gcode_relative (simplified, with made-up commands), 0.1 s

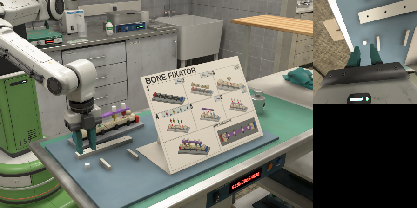R 807 -205 88, 0 0 -100, 22 98 0, 31. Base. Camera 1583 -734 599, -63 68 -38, 73 68 0

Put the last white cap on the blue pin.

G91 G1 X0.0 Y-0.3 Z-5.6 A0.0 B0.0 C0.2 S30.6
